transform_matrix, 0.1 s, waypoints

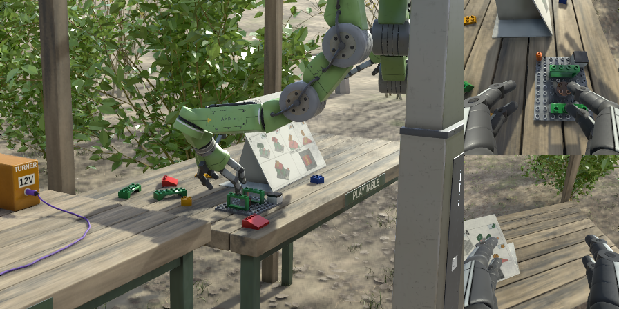R 355 -618 339, 77 -26 -58, -31 -95 1, 126, tips 18 -74 147, 18 74 147, -18 74 147, -18 -74 147. L 446 102 73, -2 -63 -77, -100 3 0, 76, tips 18 46 147, 18 -46 147, -18 -46 147, -18 46 146. Base. Camera -629 1782 585, 52 -83 -21, -85 -53 0
right matrix: 0.553 -0.309 0.774 0.355 -0.168 -0.951 -0.260 -0.618 0.816 0.014 -0.578 0.339; gripper: 0.126; thumb: 0.018 -0.074 0.147; index: 0.018 0.074 0.147; middle: -0.018 0.074 0.147; ring: -0.018 -0.074 0.147
left matrix: -0.023 -1.000 -0.015 0.446 -0.775 0.027 -0.632 0.102 0.632 -0.003 -0.775 0.073; gripper: 0.076; thumb: 0.018 0.046 0.147; index: 0.018 -0.046 0.147; middle: -0.018 -0.046 0.147; ring: -0.018 0.046 0.146
base: 0.000 0.000 0.000

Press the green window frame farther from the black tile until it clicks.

right matrix: 0.551 -0.309 0.775 0.353 -0.167 -0.951 -0.260 -0.619 0.818 0.014 -0.575 0.339
left matrix: -0.023 -1.000 -0.013 0.438 -0.776 0.026 -0.630 0.100 0.630 -0.004 -0.776 0.058; index: 0.018 -0.047 0.147; ring: -0.018 0.047 0.146
